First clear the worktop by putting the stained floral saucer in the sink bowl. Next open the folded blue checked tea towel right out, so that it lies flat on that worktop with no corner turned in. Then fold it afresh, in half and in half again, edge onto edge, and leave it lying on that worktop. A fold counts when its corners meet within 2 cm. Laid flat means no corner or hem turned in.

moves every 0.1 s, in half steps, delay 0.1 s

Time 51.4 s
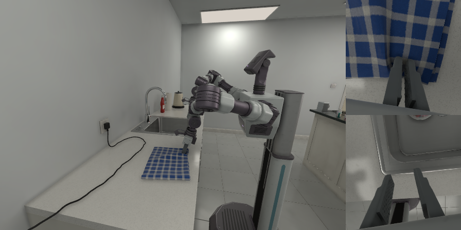C515 R531589546475597500509502600036e587504590 L515621459474596508527500596007e535524400

hold
L494490497
L487476496
L483464498
L486462498
L490472499
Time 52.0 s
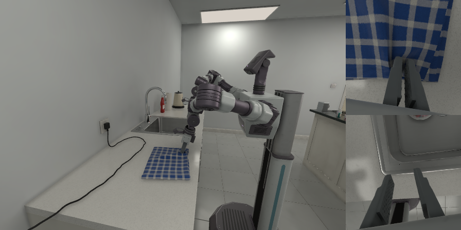C515 R531589546475597500509502600036e587504590 L513618458474596508528500596007e536522399

hold
hold
hold
hold
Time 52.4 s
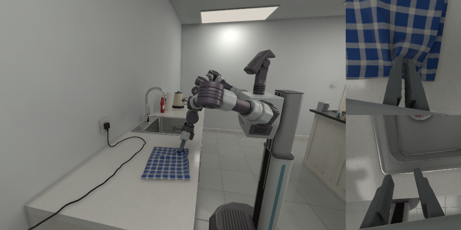C515 R531589546475597500509502600036e588504590 L512614458474596508527500596007e537520399

hold
L503500497
hold
hold
hold
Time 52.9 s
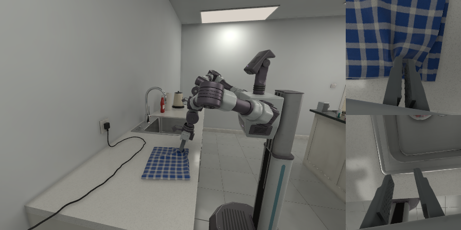C515 R531589546475597500509502600036e588504590 L512614458474596508527500596007e537520399

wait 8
L481496497
L459494495
L437494494
L428496493e495504509
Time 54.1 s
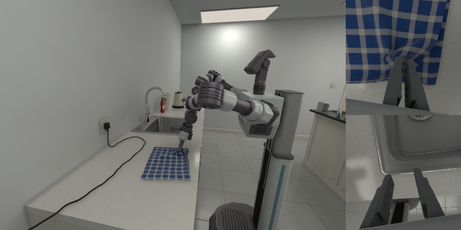C515 R531589546475597500509502600036e587504590 L508614457474596508528500596007e537520398

L426502492500500503500
L432510492
L444516492
L456514495
